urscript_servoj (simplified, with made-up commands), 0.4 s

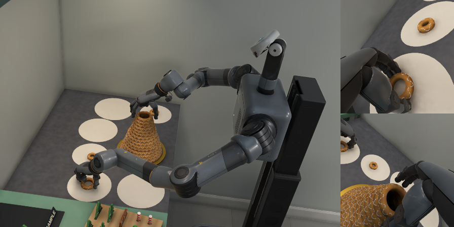R joints 39 51 -43 133 33 -97 68, 516 -111 219, 0 -2 -100, 100 0 0, 84, tips 17 -4 123, 28 97 125, 6 97 124, -13 40 64. L joints 53 41 -66 71 60 -39 16, 707 144 16, 0 0 -100, -87 50 0, 56, tips 17 -10 124, 27 -81 124, 6 -83 124, -13 -40 63. Torso joints 670. Base. Camera 385 1317 1233, 1 -82 -57, -99 -9 11
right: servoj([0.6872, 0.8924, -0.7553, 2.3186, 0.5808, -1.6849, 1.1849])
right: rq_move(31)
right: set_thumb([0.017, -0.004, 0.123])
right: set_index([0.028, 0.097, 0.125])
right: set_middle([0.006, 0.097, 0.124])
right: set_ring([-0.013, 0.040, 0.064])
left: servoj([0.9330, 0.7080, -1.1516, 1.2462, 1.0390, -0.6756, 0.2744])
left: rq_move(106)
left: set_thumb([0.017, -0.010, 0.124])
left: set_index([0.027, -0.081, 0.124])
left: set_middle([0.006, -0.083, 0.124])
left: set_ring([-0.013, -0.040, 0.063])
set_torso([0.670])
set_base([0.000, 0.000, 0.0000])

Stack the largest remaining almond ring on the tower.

right: servoj([0.6875, 0.9236, -0.6611, 2.3524, 0.6546, -1.7275, 1.1813])
right: rq_move(30)
right: set_index([0.029, 0.097, 0.125])
right: set_middle([0.006, 0.098, 0.124])
right: set_ring([-0.013, 0.040, 0.066])
left: servoj([0.9514, 0.7566, -1.1263, 1.3353, 1.0371, -0.7415, 0.3105])
left: rq_move(147)
left: set_thumb([0.018, -0.023, 0.123])
left: set_index([0.026, -0.072, 0.124])
left: set_middle([0.006, -0.076, 0.123])
left: set_ring([-0.013, -0.041, 0.059])
set_base([0.000, 0.000, 0.0002])
